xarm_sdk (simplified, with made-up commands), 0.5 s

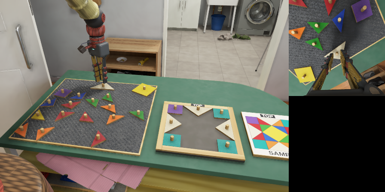R 767 0 912, 0 0 -100, 50 87 0, 26. Camera -115 -405 1430, 82 19 -55, 22 -98 -1
arm.set_servo_cartesian([767.3, 0.0, 911.9, -179.8, 0.0, 150.3])
arm.set_gripper_position(165)

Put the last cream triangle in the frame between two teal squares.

arm.set_servo_cartesian([767.6, 0.1, 888.2, -179.9, 0.1, 150.3])
